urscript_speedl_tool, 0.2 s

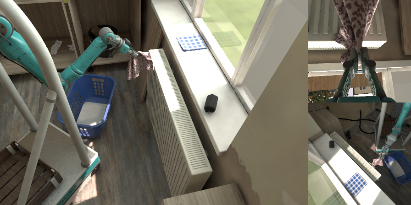R -73 936 1153, 63 73 27, -36 -3 93, 5. Camera 1813, 4 77 63, 100 -5 0

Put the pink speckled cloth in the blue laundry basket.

speedl(in_tool([0.203, 0.190, -0.027, -0.31, -0.12, -0.27]), a=5)
rq_move(244)
